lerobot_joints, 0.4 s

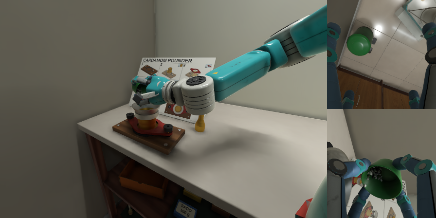R joints 50 69 -80 129 -31 -68 154, 511 -263 166, 99 11 -10, 15 -70 70, 45, tips 0 -28 123, 29 0 123, 0 30 123, -30 0 122. L joints 75 81 -39 120 -68 110 -28, 352 319 320, 0 0 -100, 0 -100 0, 126, tips 0 73 123, 73 0 123, 0 -73 123, -73 0 123. Torso joints 454. Base. Head -40 23. Camera 148 -59 263, 71 -59 -39, -64 -77 0
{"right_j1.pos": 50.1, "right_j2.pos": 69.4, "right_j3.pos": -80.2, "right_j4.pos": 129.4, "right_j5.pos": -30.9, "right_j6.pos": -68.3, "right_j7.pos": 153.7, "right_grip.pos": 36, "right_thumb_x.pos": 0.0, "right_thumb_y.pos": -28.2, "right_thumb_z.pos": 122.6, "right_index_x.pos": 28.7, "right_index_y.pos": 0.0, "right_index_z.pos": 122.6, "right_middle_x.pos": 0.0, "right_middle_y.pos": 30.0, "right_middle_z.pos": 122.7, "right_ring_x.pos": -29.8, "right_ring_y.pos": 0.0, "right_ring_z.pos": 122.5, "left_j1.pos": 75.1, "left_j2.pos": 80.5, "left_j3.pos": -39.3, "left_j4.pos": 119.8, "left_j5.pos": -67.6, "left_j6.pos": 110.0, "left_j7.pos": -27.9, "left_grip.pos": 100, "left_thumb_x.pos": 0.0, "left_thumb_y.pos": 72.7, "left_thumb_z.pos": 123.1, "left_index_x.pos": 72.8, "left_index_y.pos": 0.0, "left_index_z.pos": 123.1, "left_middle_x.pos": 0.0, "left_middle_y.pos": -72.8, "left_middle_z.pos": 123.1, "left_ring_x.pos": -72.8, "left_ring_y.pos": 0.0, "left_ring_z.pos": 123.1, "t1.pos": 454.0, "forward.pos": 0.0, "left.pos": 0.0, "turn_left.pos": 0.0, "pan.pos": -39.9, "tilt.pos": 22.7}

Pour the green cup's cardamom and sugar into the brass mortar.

{"right_j1.pos": 46.3, "right_j2.pos": 66.7, "right_j3.pos": -81.5, "right_j4.pos": 125.6, "right_j5.pos": -47.2, "right_j6.pos": -72.2, "right_j7.pos": 159.9, "right_grip.pos": 24, "right_thumb_x.pos": 0.0, "right_thumb_y.pos": -19.1, "right_thumb_z.pos": 119.6, "right_index_x.pos": 14.7, "right_index_y.pos": 2.0, "right_index_z.pos": 117.6, "right_middle_x.pos": 0.0, "right_middle_y.pos": 14.8, "right_middle_z.pos": 117.3, "right_ring_x.pos": -15.9, "right_ring_y.pos": 2.0, "right_ring_z.pos": 117.5, "left_j1.pos": 75.2, "left_j2.pos": 80.5, "left_j3.pos": -39.3, "left_j4.pos": 119.8, "left_j5.pos": -67.6, "left_j6.pos": 110.0, "left_j7.pos": -27.9, "left_grip.pos": 100, "left_thumb_x.pos": 0.0, "left_thumb_y.pos": 72.7, "left_thumb_z.pos": 123.1, "left_index_x.pos": 72.8, "left_index_y.pos": 0.0, "left_index_z.pos": 123.1, "left_middle_x.pos": 0.0, "left_middle_y.pos": -72.8, "left_middle_z.pos": 123.1, "left_ring_x.pos": -72.8, "left_ring_y.pos": 0.0, "left_ring_z.pos": 123.1, "t1.pos": 453.8, "forward.pos": 0.0, "left.pos": 0.0, "turn_left.pos": 0.0, "pan.pos": -39.8, "tilt.pos": 22.7}
